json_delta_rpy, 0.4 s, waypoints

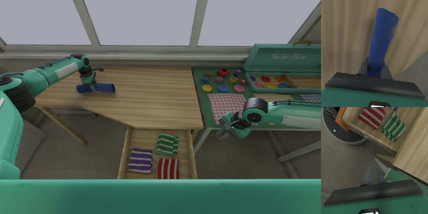R 400 -288 832, 0 23 -97, 79 60 14, 13. L 766 439 796, 5 1 -100, -100 -3 -5, 33. Base. Head 0 52. Camera 131 0 1402, 61 0 -79, 0 -100 0

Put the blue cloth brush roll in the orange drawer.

{"left": {"position": {"x": -64.7, "y": -148.6, "z": 13.0}, "rotation": {"roll": -0.3, "pitch": 3.0, "yaw": -21.4}, "grip": 0.27}}
